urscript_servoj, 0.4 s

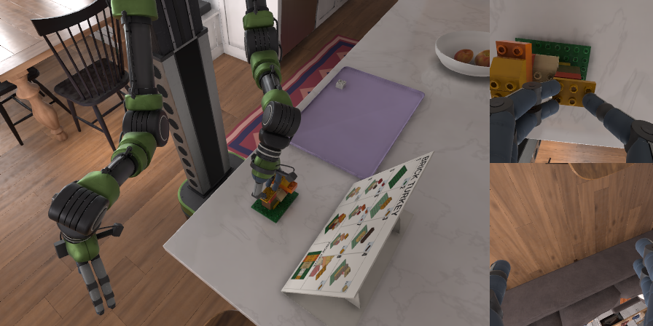R joints 55 29 89 -32 -115 -54, 387 -744 184, 27 -40 -88, 94 -6 32, 126, tips 0 -75 146, 12 74 147, -12 74 147. L joints -45 39 59 27 -70 134, 518 -279 111, 0 3 -100, 3 -100 -3, 23, tips 0 20 145, 12 -20 147, -12 -20 147. Torso joints 764. Base. Camera 827 -681 872, -43 45 -78, 78 63 -7
servoj([0.9534, 0.5030, 1.5457, -0.5529, -2.0017, -0.9377]) # right
rq_move(0) # right
set_thumb([0.000, -0.075, 0.146]) # right
set_index([0.012, 0.074, 0.147]) # right
set_middle([-0.012, 0.074, 0.147]) # right
servoj([-0.7858, 0.6888, 1.0287, 0.4661, -1.2291, 2.3362]) # left
rq_move(208) # left
set_thumb([0.000, 0.020, 0.145]) # left
set_index([0.012, -0.020, 0.147]) # left
set_middle([-0.012, -0.020, 0.147]) # left
set_torso([0.764])
set_base([0.000, 0.000, 0.0000])

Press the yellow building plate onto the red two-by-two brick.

servoj([0.9519, 0.5081, 1.5337, -0.5526, -1.9980, -0.9339]) # right
servoj([-0.7860, 0.6972, 0.9780, 0.4727, -1.1931, 2.3170]) # left
rq_move(238) # left
set_thumb([0.000, 0.014, 0.143]) # left
set_index([0.012, -0.013, 0.145]) # left
set_middle([-0.012, -0.013, 0.145]) # left
